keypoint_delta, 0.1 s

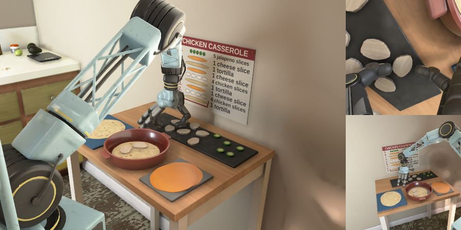R -5 613 1277, -3 100 -1, -99 -3 -14, 47, tips 0 -36 158, 30 122 159, 0 34 160, -30 124 157. Base. Camera 1496, 1 40 92, 100 -2 0

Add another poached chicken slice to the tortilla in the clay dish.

R500505500496500499504501502t500500500i500503497m500500500r500500500 B500500500
